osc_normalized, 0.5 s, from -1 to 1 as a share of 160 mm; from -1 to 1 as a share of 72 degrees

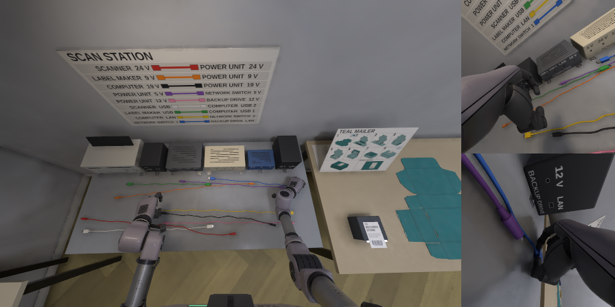R 416 -412 3, -6 -68 -73, 96 -24 15, 3, tips 15 33 108, 22 59 109, 5 44 70, -11 40 61, -27 37 56. L 293 333 168, 10 2 -99, -97 -20 -10, 13, tips 16 -27 109, 23 -66 109, 5 -44 75, -11 -40 66, -27 -37 59. Base. Head 0 66. Camera 220 0 934, 41 0 -91, 0 -100 0

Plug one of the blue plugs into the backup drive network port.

[0.000, 0.004, 0.087, 0.001, 0.016, -0.003, 1.00, 0.000, 0.000, 0.000, 0.000, 0.000, 0.000, 0.000, 0.001, -0.033, -0.001, 0.007, -0.024, 0.000, 0.003, -0.017, 0.000, 0.000, 0.000, 0.000, 0.000, 0.000, 0.72, 0.000, 0.000, 0.000, 0.000, 0.000, 0.000, 0.000, 0.000, 0.000, 0.000, 0.000, 0.000, 0.000, 0.000, 0.000, 0.000, 0.000, 0.000, 0.000, 0.000]
